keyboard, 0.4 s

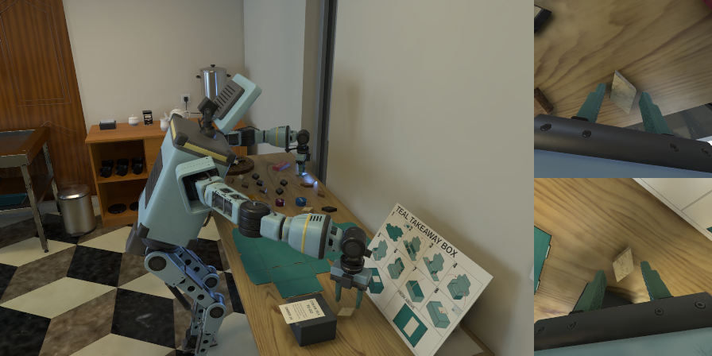R 249 825 957, 0 100 0, 87 0 -50, 52. L 196 857 2041, 0 100 1, 31 -1 95, 52. Base. Camera 880, 0 40 92, 100 0 0

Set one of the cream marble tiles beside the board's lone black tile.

L> r1 x51
